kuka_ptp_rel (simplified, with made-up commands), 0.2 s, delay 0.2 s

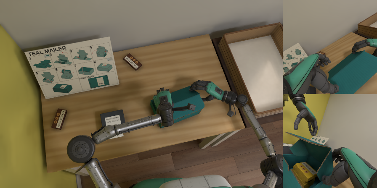R joints 53 46 -48 76 142 -46 -66, 600 -129 922, 11 74 -66, 54 52 67, 60, tips 16 10 124, 21 85 125, 4 85 125, -12 85 122, -27 87 109. L joints 118 36 -100 113 67 -74 94, 520 27 1027, 6 -18 -98, -99 -15 -3, 76, tips 15 -1 124, 21 -92 125, 4 -93 125, -13 -93 122, -27 -91 108. Torso joints 228. Base. Camera 134 163 2121, 37 -1 -93, -3 -100 0

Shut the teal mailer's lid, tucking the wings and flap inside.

R: PTP_REL {A1 -0.08, A2 -0.10, A3 -0.05, A4 -0.09, A5 -0.03, A6 0.03, A7 -0.09}
R: GRIP(68.8)
L: PTP_REL {A1 -2.14, A2 -8.14, A3 -0.20, A4 -10.79, A5 4.09, A6 -3.41, A7 -1.25}
L: GRIP(75.9)
SET_torso({t1 1.0})
